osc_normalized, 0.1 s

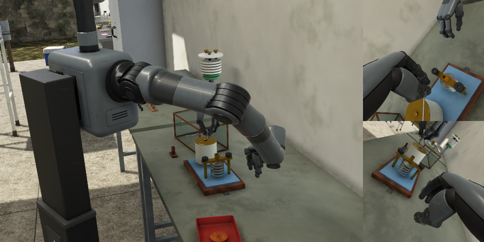R 481 -321 131, 9 14 -99, 52 84 16, 31, tips 17 23 124, 26 71 125, 6 71 124, -13 40 67. L 498 -68 212, 0 0 -100, -66 76 0, 4, tips 17 -34 123, 24 -53 124, 6 -58 125, -13 -49 121. Base. Camera -629 -1216 837, 61 71 -34, 74 -67 -6

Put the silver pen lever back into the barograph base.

[0.000, 0.000, 0.000, 0.000, 0.000, 0.000, 0.35, 0.000, 0.000, 0.000, 0.000, 0.000, 0.000, 0.000, 0.000, 0.000, 0.000, 0.000, 0.000, -0.020, -0.108, -0.002, 0.000, 0.000, 0.000, 1.00, 0.000, 0.000, 0.000, 0.000, 0.000, 0.000, 0.000, 0.000, 0.000, 0.000, 0.000, 0.000, 0.000, 0.000, 0.000]
